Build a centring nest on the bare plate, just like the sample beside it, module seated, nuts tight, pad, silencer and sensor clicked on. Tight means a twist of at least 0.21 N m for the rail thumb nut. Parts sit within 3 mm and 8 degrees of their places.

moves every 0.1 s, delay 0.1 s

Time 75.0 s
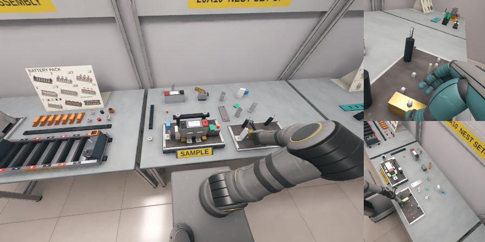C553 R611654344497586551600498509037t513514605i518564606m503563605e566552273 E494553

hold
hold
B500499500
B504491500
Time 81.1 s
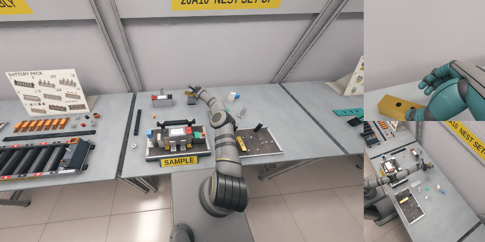C553 R522659446452575545561492579036t513515605i518564606m503563605e545607329 E494553

R500519500
R500518500
R500515500
R500509500
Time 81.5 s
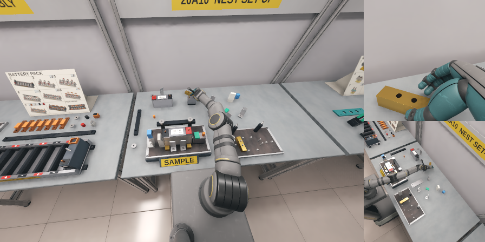C553 R522665447452575545561492579036t513515605i518564606m503563605e543612329 E494553

hold
hold
hold
hold
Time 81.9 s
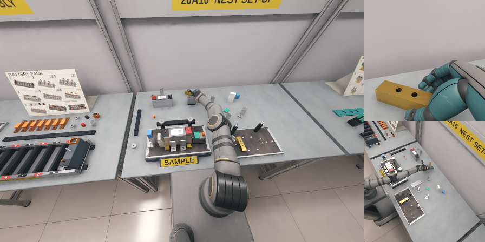C553 R522667447452575545561492579036t513515605i518564606m503563605e543613329 E494553

Rt500506500i500493500m500495500
hold
Rt500506500i500493500m500494500
Rt500506500i500493500m500494500
Rt500506500i500497500m500494500
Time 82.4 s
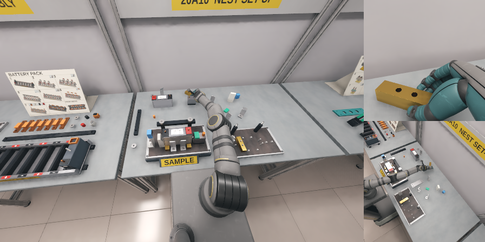C553 R522667447452575545561492579023t513521605i518556606m503557606e543613329 E494553

Rt500506499i500498499m500494499
Rt500507498i500493498m500498499
Rt501518494i499485495m501495497
Rt503528488i499479492m501491495
Rt503529487i499478491m501490495
R501494500t503529487m500490496
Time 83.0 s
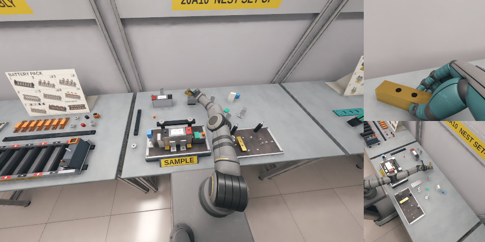C553 R522667446452575545561492579018t513524605i519554606m504555605e543613329 E494553

R501484500
R503470498i493482492
R506456494t507531487i492484493
R514451485500503500500t508529488i494491497m501484494
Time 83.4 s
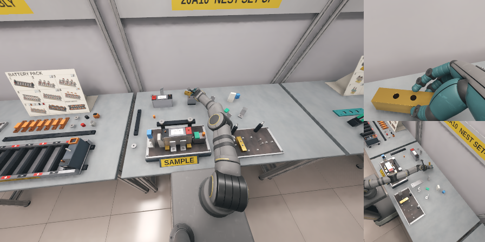C553 R522662446452575545561492579009t511528603i520541601m503559606e545607329 E494553

R525454472500506501500t506524489i498497499m502479491
R537461460500509500500
R545469452499510500500t505522490i500494498m502476490e532435467
R547474448499511500500e531444463
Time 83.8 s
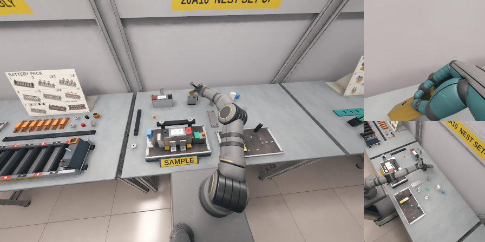C553 R530647438455575549566492574007t513531603i518542602m503560607e554585322 E494553

R547477447499511500500
R545479447500511500500i499497498
R545482447500511500500
R545485446500511500500t507524489i499498499m496475489
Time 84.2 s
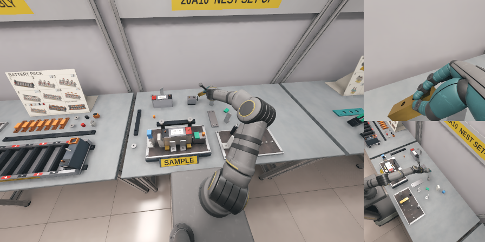C553 R545640421462575554575492565008t511530603i518540602m509560607e563570309 E494553

R545489446499511500500e512469457
R546492445499511500500
R545496445499511501500t510525489i499500500m493475488
R545498445500511500500
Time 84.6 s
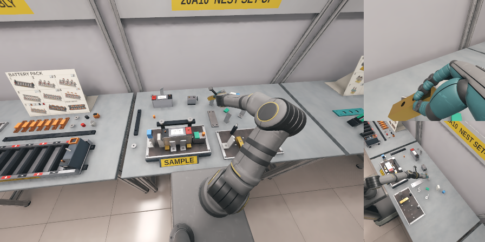C553 R561637404469575558583492555007t510530603i517539602m511560607e566560295 E494553

R545499444500512500500
R545499444500512500500t506523489i500497498m503479490
R544499444500512500500t502521489i500494497
R544499444499512500500t499520490e492486465
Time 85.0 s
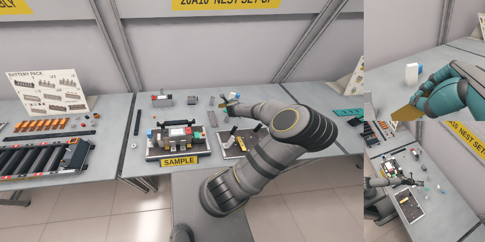C553 R576637386476575562590492544005t519532603i517543603m501557606e565554283 E494553

R544500444499512500500i500495498m501482492e491488467
R543503444500512500500m500480491e492491469
R542507445500511500500t500522489i500497498m501478489
R542511445500511500500t499523489i499495498m503477489
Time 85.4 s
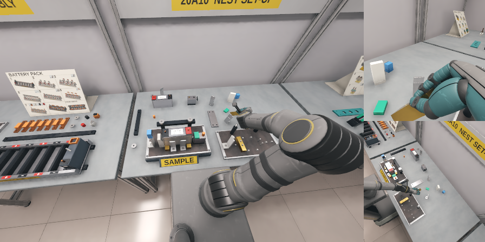C553 R590637367485575564595492531006t518531603i518542603m502558606e563550272 E494553

R542513446500511500500m501478489
R541515445500512500500i499497499
R540516445500512500500
R539516447499512500500t498522490i500495498m506479490
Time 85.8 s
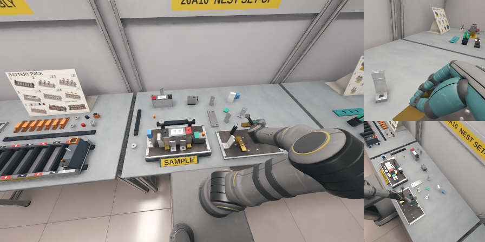C553 R604642349493575566598492519004t517532603i517542603m498556605e564551264 E494553

R537516449499511500500
R531516457500509500500t497522490e516511476
R524518466500507500500
R515516478500505500500t495522489m506478489
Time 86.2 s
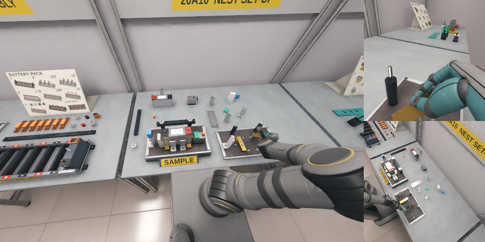C553 R616648334501575566599492507004t518532603i517542603m498556605e569554257 E494553

hold
R506506495t491522489m505479488
Ri500497499m501480489
hold
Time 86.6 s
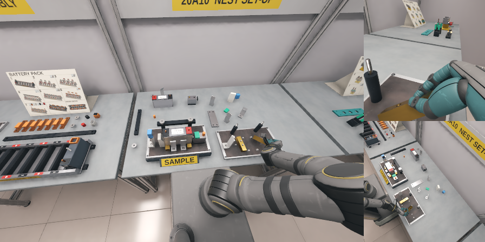C553 R619650330502575567600493505007t519530604i517541603m504558608e572555255 E494553

Rt491525488i500499499m500478487
Ri500499500m500477487 B500501500
Rt491524489m502475486 B500509500
Rt492522490i499489494m506478487 B500522500
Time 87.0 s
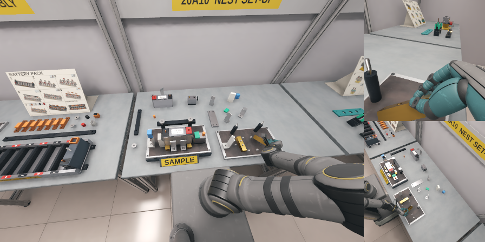C553 R618651329501575567600494505006t517530603i518540603m500558608e571556254 E494553

Ri499491495m502478488 B500531500
Rt495523490i499491494m499478489 B500529501
R498501501t508519491m499497501 B500516501
Rt505493504i500511506m499506505
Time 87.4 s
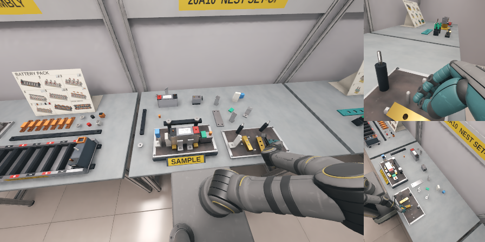C553 R620650329503575566600492504000t508538601i517534599m504545601e573556255 E494553

Rt504496504i501509506m499501503
Rt503496504i500506505m499498502
Rt504499502m500496500
Rm500495500
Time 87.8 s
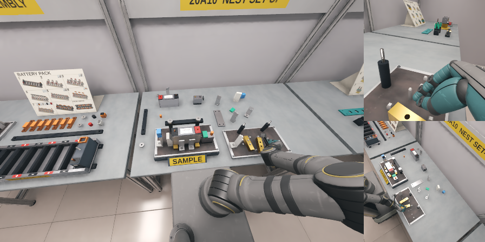C553 R619651329503575566600492504000t509538603i517539604m503547606e572556255 E494553

Rt504504499i500499500m500497499
Rt506515494i499491496m500493497
Rt507525487i498485492m501490494
Rt506524487i499487492
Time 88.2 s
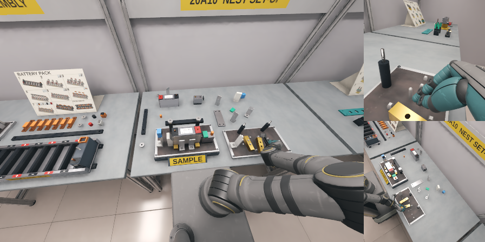C553 R619651329503575566600492504000t509541603i517536603m503546606e572556255 E494553

Rt506521488i500489493
Rt505521487i500489494m500489494
Rm499489494
Rt505520487i502490495
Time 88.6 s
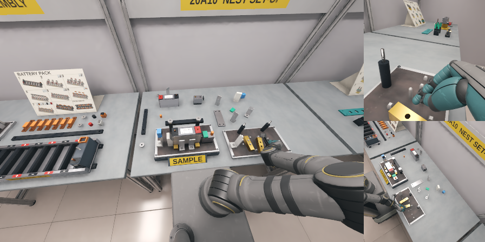C553 R619651329503575566600492504000t508544601i516534602m503547606e572556255 E494553

Rt505520488i502490494
Rm502490495
Rt505520489i503491494
Ri503492494
Rt505520490
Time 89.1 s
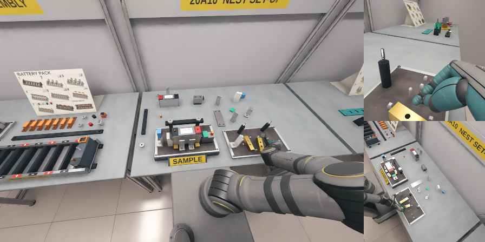C553 R619651329503575566600492504000t508544601i516532600m501547606e572556255 E494553

Ri503493495
Rt504518491i504494495m501491496
R500501501497501500500t503508497i505502499m501497498
R499501502493502500500t501486504i505516503m500508501
R498502503488504501500t501474506i505531504m501519502
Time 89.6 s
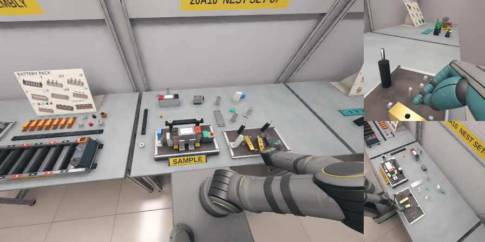C553 R619652329504576565600493503000t508545601i517534600m501548606e571555257 E494553

R498502503484505501500t499469505i505525503
R498502504481506502500t500478502i501519501m501512500
R498502505479507502500t501490499m501504498
R497502505478507503500t502496499i499504501m501500499
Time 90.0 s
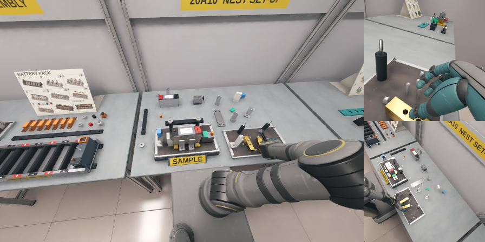C553 R619653329506587550600494499035t508516607i523562603m502565607e565551268 E494553

R497502506478507503500t502499499i498501501m501499499
R497503506478507504500t502500499i497500501
R497505505478507505500i497499501
R496506504478507506500t501500499
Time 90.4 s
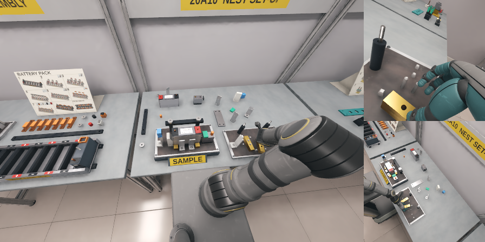C553 R618654330506596527600496492037t511515606i521565604m503565606e562551276 E494553

R496506503480507506500t501500499
R496506503483505505500i499500500
R497505502487504504500t501500500i499500500m501499500
Rt501500500m501499499
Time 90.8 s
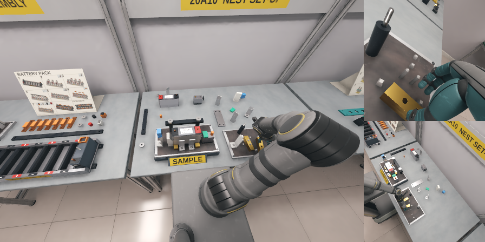C553 R617656331502600505599499486037t512515605i519564605m503565606e566554281 E494553

R499501501496501501500
hold
R500500501499500500500
hold
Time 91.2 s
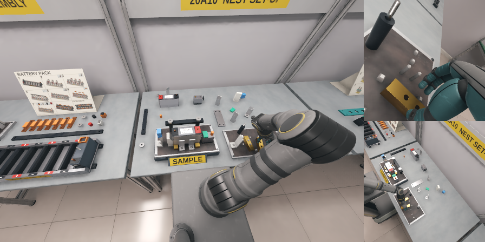C553 R617656331500600500599500484036t512515605i518564605m504564605e567554281 E494553

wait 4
R499500501
hold
hold
R499506500
R500512499
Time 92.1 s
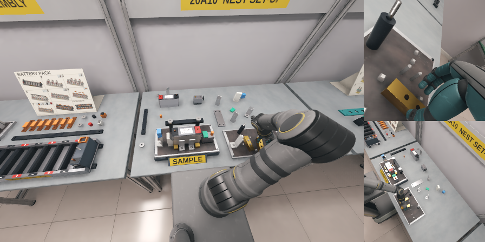C553 R617657331500600500599500484036t512515605i518564605m504564605e567555282 E494553

R500517499
R500518499
R500513500
hold
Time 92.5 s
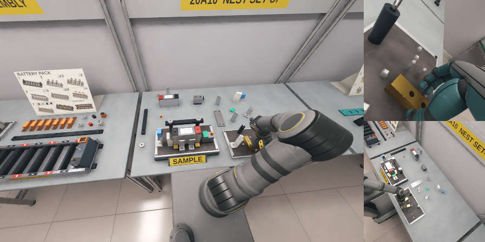C553 R617662330500600500599500484036t512515605i518564605m504564605e570557284 E494553

hold
hold
hold
Rt500505500i499496500m500495500
hold
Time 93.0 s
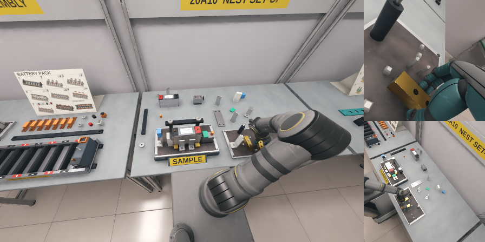C553 R617663330500600500599500484035t512516605i518563605m504563605e570557284 E494553

Rt500505500i500496500
Rt500505500i500496500m500495500
Rt500505499i500496500
Rt500505499i500496500m500496500
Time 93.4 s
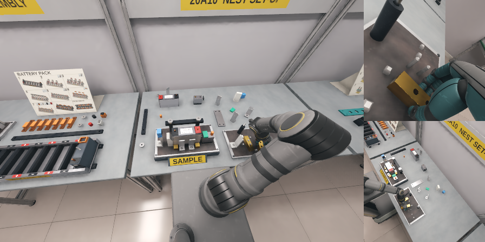C553 R617663330500600500599500484023t512522605i518558605m504557605e570557284 E494553

Rt500504500i500496500m500501500
Rt500499500i500501500m500499500
Rt501508498i500496499m500496499
Rt502517495i500490497m500493498
Rt503523491i499485495m500491496
hold
R500494501t502523492i499486496m500491497
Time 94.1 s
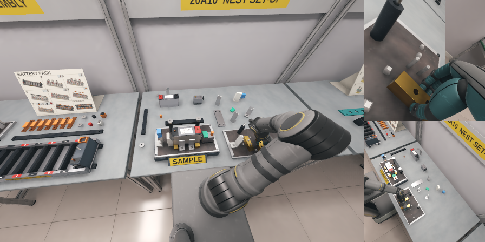C553 R617663330500600500599500484018t513525604i517556605m503556605e570557284 E494553

R500485501t502522492
R505474502500498500500
R513465505500493500500i500485495
R522466509500488500500e495493485
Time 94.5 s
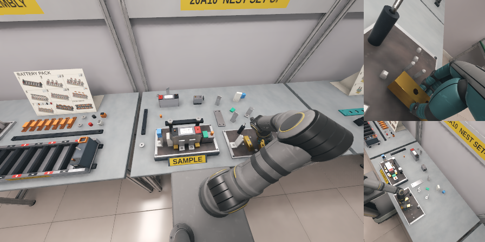C553 R618657331500600500599500487018t513525604i517556605m503556605e567555281 E494553

R529476513500484501500
R531488513500484501500
R527498512500485500500
R519501508500489500500
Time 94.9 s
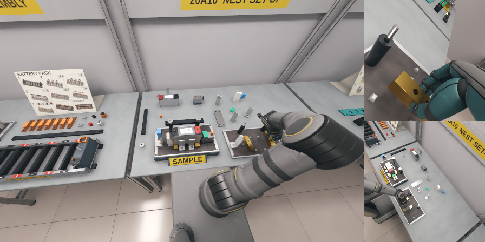C553 R627651335499600499600501504018t513525604i518556605m503556605e570555279 E494553

R511501505
hold
hold
R500498500501500499500
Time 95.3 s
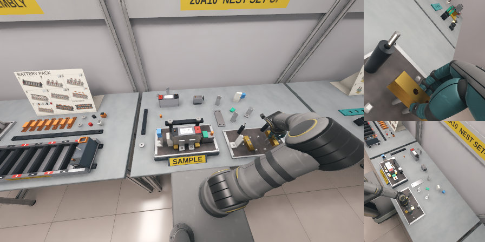C553 R630652336499600499600501509018t513525604i518556605m503556605e572557278 E494553

hold
hold
R499499500500500500500
hold
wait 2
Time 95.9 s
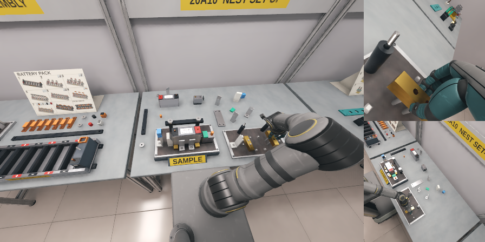C553 R630652336499600500600501509018t513525604i518556605m503556605e572556278 E494553

R499499501
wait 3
R499500500500499499500
R499502499500497499500
R499504499
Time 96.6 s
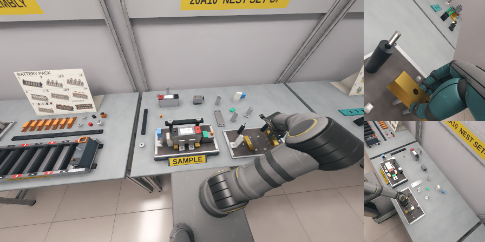C553 R630653336500600500599500511018t513525604i518556605m503556605e572556279 E494553

R500506500t501522492m501491496
R500506500
R499507501
R499509500501500499500
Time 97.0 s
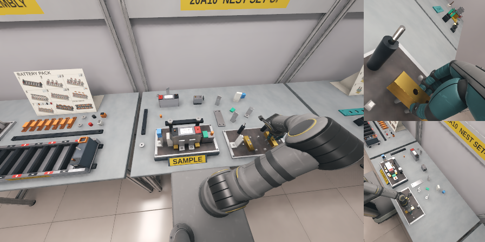C553 R630655336500600500599500512018t512525604i518555605m504556605e572557279 E494553

R499513500
R500516500
R500517501500500500500
R500514501
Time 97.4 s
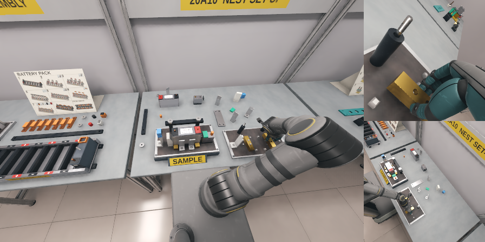C553 R630660336501600501599499512018t512524604i518555605m504556605e575559281 E494553

R499510500
R499505500
hold
hold
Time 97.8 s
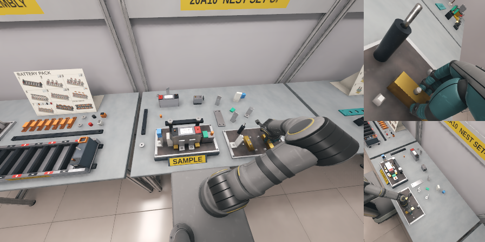C553 R630663336501600501599499512019t512524604i518556605m504556605e576561282 E494553

hold
R499501500t501512497i500493498m500495499
Rt500501500i500499500m500499500
Rt500499500i500501500m500501500
Rt500499500i500502500m500502500
Rt500498500i500502500m500502500
Rt500497500i500502500m500503500
Rt500492500i500508500m500507500
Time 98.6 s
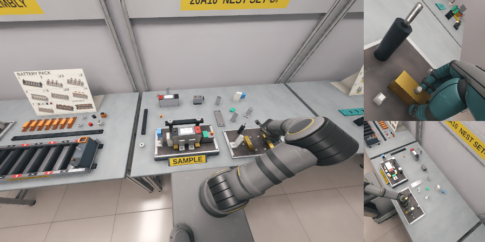C553 R630663336501600501599499512025t512522604i518559605m504559606e576561282 E494553

Ri500507500m500506500
Ri500504500m500503500
hold
Rt501499500
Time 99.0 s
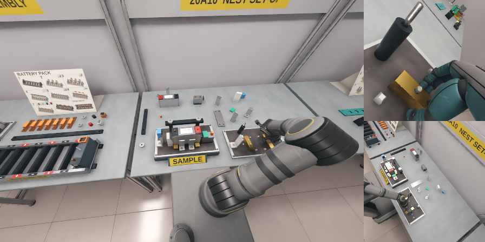C553 R630663336501600501599499512037t513515604i518564605m504564606e576561282 E494553

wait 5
R501499501
hold
hold
hold
R500489500t500497500i500502500m500503500
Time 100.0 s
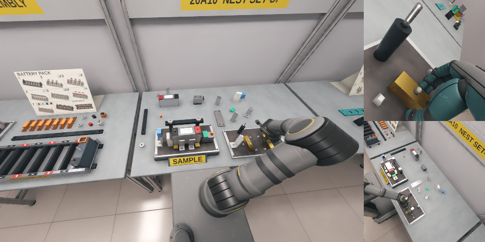C553 R630663336501600501599499512037t513515604i518564605m504564606e576561282 E494553

R499478501t500492500i500508500m500508500
R495464504t500487500i500512500m500513500
R489456509
R477456519i500506500
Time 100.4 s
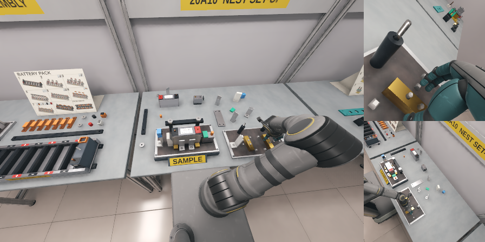C553 R629654337501600501599499512058t513504605i518575606m504575606e571556280 E494553

R464460530499501500500
R455466538
R451470541499501501500
R449476542500501501500
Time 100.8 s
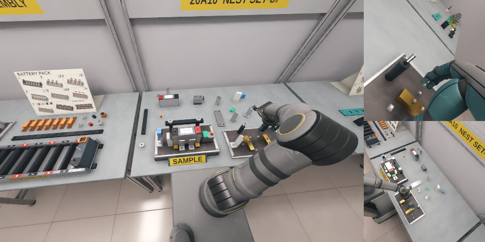C553 R616641347501600500599499511063t513501604i518577606m504577606e564553281 E494553

R447483543500501501500
R446491544e501508522
R446498545500501500500
R446503545500501500500
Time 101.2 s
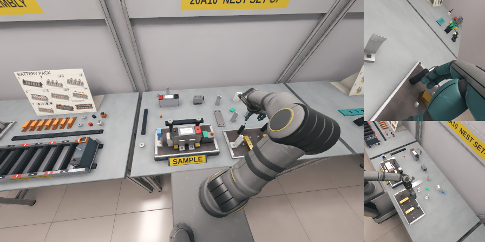C553 R598637362501600500600499510063t513501604i518577606m504577606e563554287 E494553

R445505545500502500500
R445507544
R446510543
R453522538500501501500
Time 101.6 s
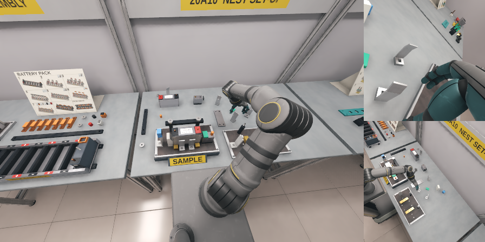C553 R580639376501600500600499508063t513501604i518577606m504577606e562561300 E494553

R461537531
R472549523
R481553515500500500500
R489548509
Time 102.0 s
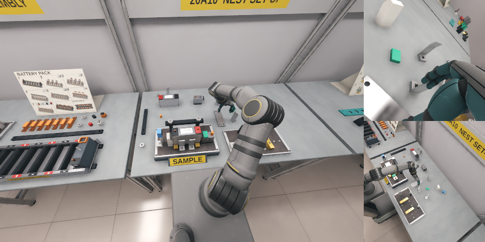C553 R569653385500600500600500507063t513501604i518577606m504577606e560572312 E494553

R494540504
R497525502
hold
hold
